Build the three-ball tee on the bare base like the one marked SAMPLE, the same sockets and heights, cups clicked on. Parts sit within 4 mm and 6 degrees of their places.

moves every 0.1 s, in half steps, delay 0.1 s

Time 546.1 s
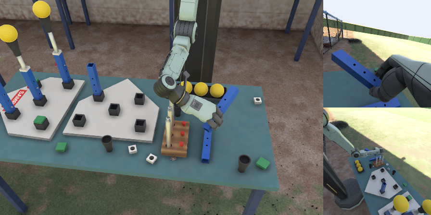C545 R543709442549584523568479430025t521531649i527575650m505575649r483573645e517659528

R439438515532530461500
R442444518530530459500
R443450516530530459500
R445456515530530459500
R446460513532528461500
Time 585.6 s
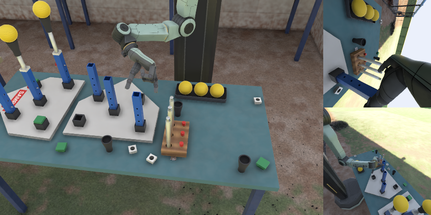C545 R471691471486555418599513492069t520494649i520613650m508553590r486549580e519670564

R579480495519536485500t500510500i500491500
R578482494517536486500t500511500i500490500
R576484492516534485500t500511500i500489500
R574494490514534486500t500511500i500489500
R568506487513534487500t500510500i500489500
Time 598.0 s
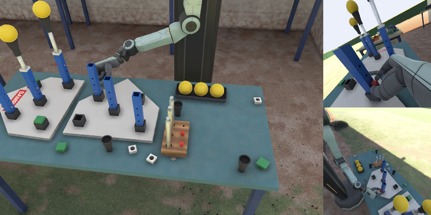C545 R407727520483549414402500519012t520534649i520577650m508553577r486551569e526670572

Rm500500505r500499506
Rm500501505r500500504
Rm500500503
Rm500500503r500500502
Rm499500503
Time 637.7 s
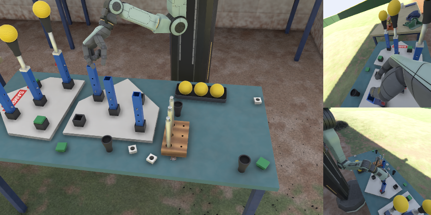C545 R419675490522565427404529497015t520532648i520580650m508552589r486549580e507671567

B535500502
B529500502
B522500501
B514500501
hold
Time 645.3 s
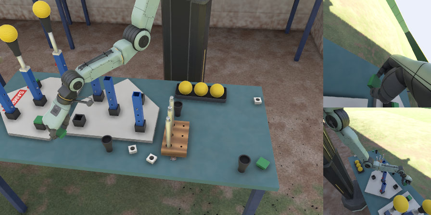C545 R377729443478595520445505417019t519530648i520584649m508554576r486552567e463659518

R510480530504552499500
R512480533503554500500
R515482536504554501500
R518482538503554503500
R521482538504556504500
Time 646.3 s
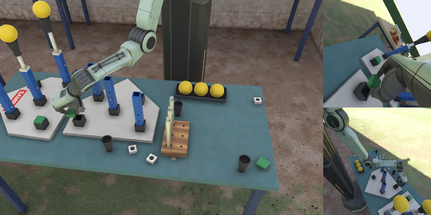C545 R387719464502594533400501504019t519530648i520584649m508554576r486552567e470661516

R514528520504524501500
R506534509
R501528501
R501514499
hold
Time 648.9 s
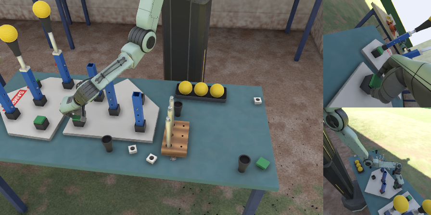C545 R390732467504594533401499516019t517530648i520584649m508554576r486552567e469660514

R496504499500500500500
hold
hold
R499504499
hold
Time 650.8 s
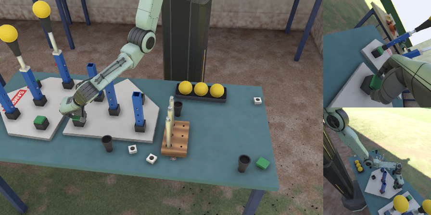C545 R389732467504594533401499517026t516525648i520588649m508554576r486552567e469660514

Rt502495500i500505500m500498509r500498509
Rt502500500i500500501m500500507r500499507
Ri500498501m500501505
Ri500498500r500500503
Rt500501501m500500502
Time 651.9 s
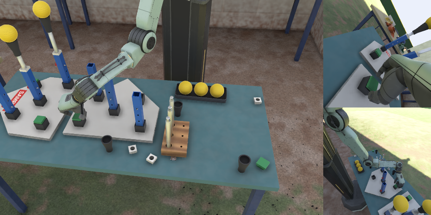C545 R390726465503594533401499514033t519520649i520592650m508552590r486549580e470660514

R575488408504464499500
R583494405504460496500
R586496408504460496500
R590498412504460496500
R597498416504458496500
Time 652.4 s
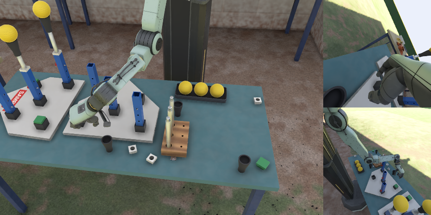C545 R410722442493593537402501480033t519520649i520592650m508552590r486549580e478660509

R601500421501456496500
R604504429501456496500
R607508435503456497500
R611510439503456497500
R614510445503456497500
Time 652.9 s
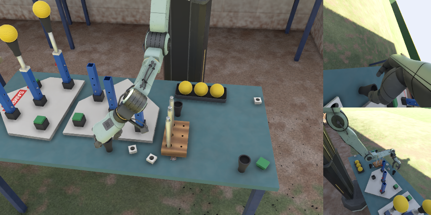C545 R437722420480591535419505442033t519520649i520592650m508552590r486549580e488660505

R617508451503458497500
R619506456501458499500
R622504462501458499500
R622502468501458499500
R622498470501460499500
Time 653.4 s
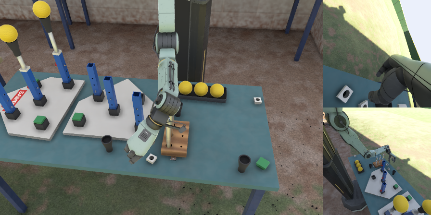C545 R469724406467590527449507415033t519520649i520592650m508552590r486549580e498660504

R625496476500460500500
R626496480500460500500
R625494487500460500500
R625490490500460500500
R623490494499462501500
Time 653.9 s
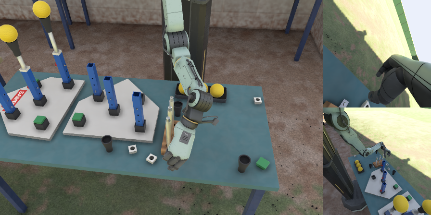C545 R503722399458590513485508401033t519520649i520592650m508552590r486549580e508659505

R624488499499462501500
R624486504499462501500
R624484507496462501500
R623482511496462501500
R623480517496464501500
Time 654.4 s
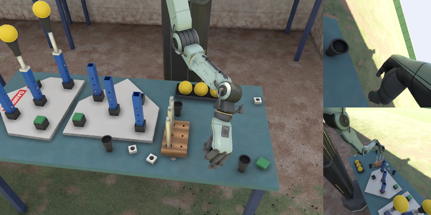C545 R538719398453588495521506402033t519520649i520592650m508552590r486549580e517659507

R621480521496464501500
R620480526496464501500
R618478527494464500500
R616476530494466500500
R607476532494468503500
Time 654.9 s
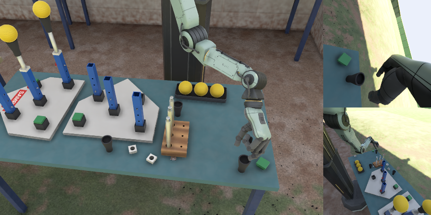C545 R572713403456586475553503416033t519520649i520592650m508552590r486549580e526658510

R593480529494472503500
R575484525494476500500
R554486518497482500500
R534490512499490499500
hold
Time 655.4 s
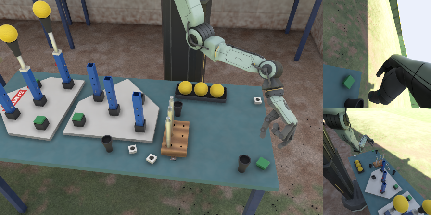C545 R596708410462584461572501431033t519520649i520592650m508552590r486549580e533656512

R501500501500498500500
hold
R500500500
R500502500
R500512500e500514500
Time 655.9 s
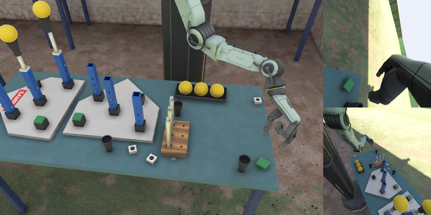C545 R598707411463584460574500433033t519520649i520592650m508552590r486549580e534656513

R500528500e500532500
R500544500e500542500
R500552500e500542500
R500550500e500542500
R500542500e500542500
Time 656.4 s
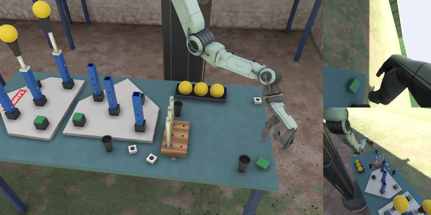C545 R598718411463584460574500433033t519520649i520592650m508552590r486549580e534664513

R500540500e500542500
R500540500e500542500
R499534499e499542501
R499518499e499532501
R499506501
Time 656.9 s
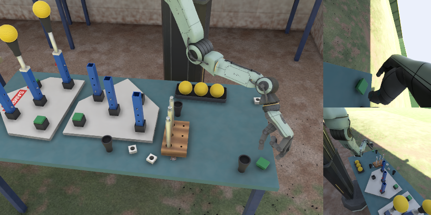C545 R598728410463584460574500433033t519520649i520592650m508552590r486549580e534676512

hold
hold
hold
hold
R497512497t500496500i500503500
R493522496t500495500i500504500
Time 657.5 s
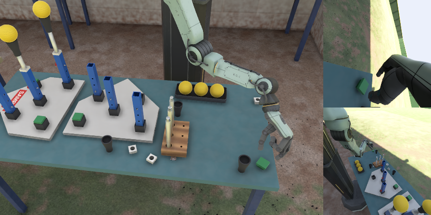C545 R598729411463584460574500433033t519520649i520592650m508552590r486549580e534677513

R493522496
R497518497
hold
R500502500
hold
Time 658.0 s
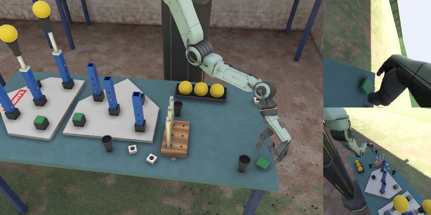C545 R597733410463584460574500433039t519516649i520596650m508552590r486549580e533677512

hold
R496516499
R492532497
R490536496
R492534494501498499500
R496528496
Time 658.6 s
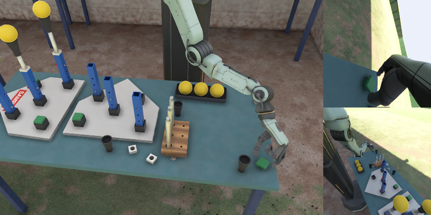C545 R595739409463584460574500433039t519516649i520596650m508552590r486549580e533677512

R497518497
R497508497
hold
R500500500
hold
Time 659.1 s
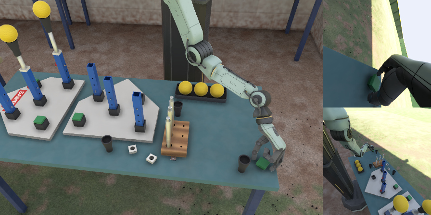C545 R595743408464584460574500433039t519516649i520596650m508552590r486549580e533677511

Rt500503500i500498500
Rt500506500i500495500
Rt500506500
Rt500505500i500495500
Rt500504500i500495500
Rt500504500
Rt500504500i500496500
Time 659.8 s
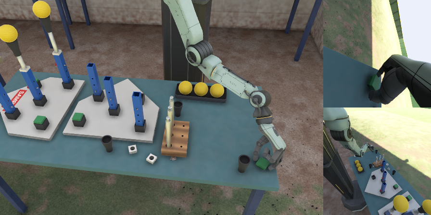C545 R595743408464584460574500433029t519523649i520590650m508552590r486549580e533677511

Rt500505500i500496500
Rt500505500i500496500
Rt500505499i500496500
Rt501509498i501492499m500500499r500500499
Rt503526492i504474492m500500497r500500497
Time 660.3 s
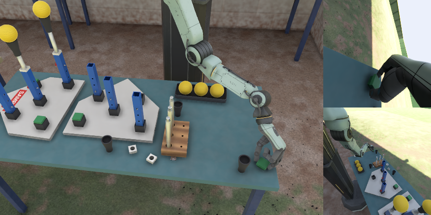C545 R595743408464584460574500433022t519528649i520586650m508552590r486549580e533677511

Rt504542484i507458483m500500496r500500496
Rt505545481i508455480m500500496
Rt505546481i507455480m500500496r500500497
Rt507545481m500500496r500500497
Ri507454480m500500496r500500497
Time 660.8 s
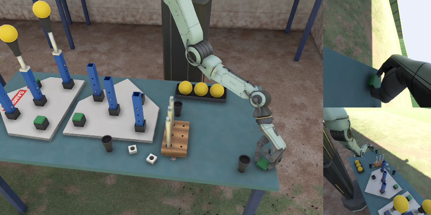C545 R595743408464584460574500433018t518531648i521585650m508552584r487549575e533677511

Rm500500496r500501497
Rm500500496r500501497
R500496500
R497478503m500501497r500501497
R490460510500502500500
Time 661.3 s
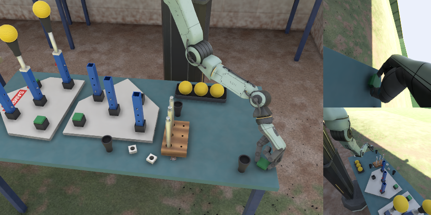C545 R595743408464584460574500433018t519531648i521585650m508552578r486550571e533677511

R463466533500506500500
R436486557501512501500m500501499r500501498
R414498567501514501500
R406500564501514501500
R399502557503516503500
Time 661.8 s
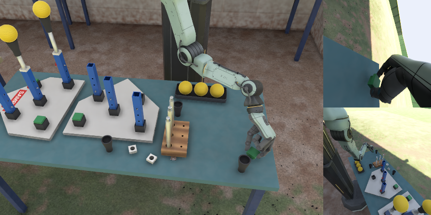C545 R582737419461584463570500428019t519531648i520585650m508554576r486551567e522685523

R395500550503518503500
R393494545501518501500
R393486543500518503500
R395478541501518504500
R395472541501518504500
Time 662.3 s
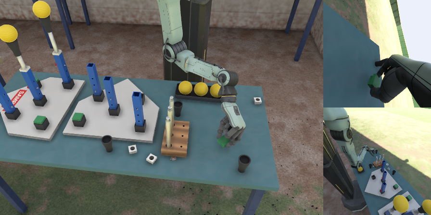C545 R554735433456585470558501419019t519531648i520585650m508554576r486551567e505691540

R399468540500516506500
R403468538500516506500
R418470533500516503500
R432474527500514503500
R449480522500510506500t508545481
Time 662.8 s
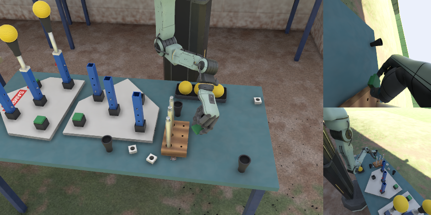C545 R528726444451584477546502411019t519531648i520585650m508554576r486551567e494692554

R464486515499506504500
R482492507500504503500
R494500503501502501500
hold
hold
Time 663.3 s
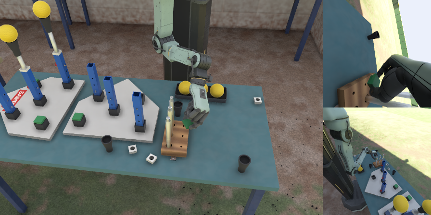C545 R519723448448583479541503409019t521531648i520585650m508554576r486551567e492691559

hold
B496500505
B489500514
R501498501 B481500524
B474499533
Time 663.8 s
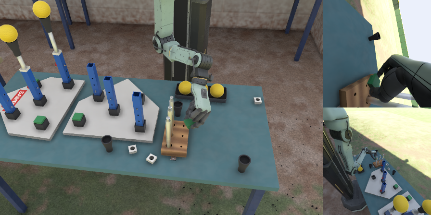C545 R522724450449583479543503410019t521531648i520585650m508554576r486551567e493691560

R503498503 B468499541
B462498547
R501500501 B457498553
B454498558
B451497561
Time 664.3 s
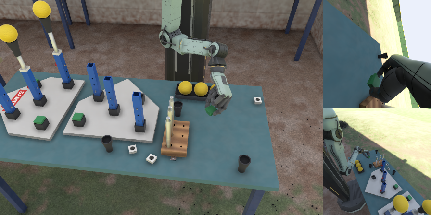C545 R550723471453583471557503418019t521531648i520585650m508554576r486551567e503691575

B449497564
B449497562
B451497561
B453497559
Rt504545481 B456497554
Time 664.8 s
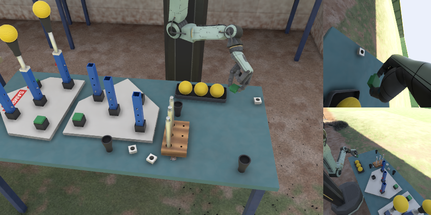C545 R583723510461583460575503434019t521531648i520585650m508554576r486551567e512691599

B460498548
B466498541
B472499535
B479499526
R499500496 B486499516
